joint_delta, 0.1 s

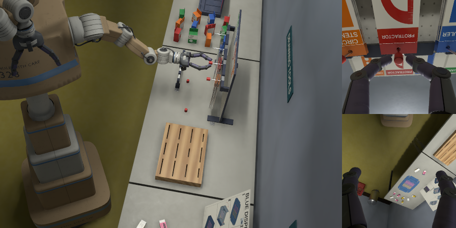R joints 155 -18 -124 50 62 107 -153, 252 49 702, 9 0 -100, 0 100 0, 126, tips 0 -74 146, 0 74 147. L joints -39 30 30 54 40 20 -21, 61 848 263, 50 87 3, -87 50 0, 23, tips 0 20 146, 0 -20 147. Torso joints 742. Base. Camera 1220 87 1729, -51 26 -82, 36 93 7

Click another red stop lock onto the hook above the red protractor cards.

R500500500501501500500500 L503505500496496498500500t500500500i500500500 B500500500
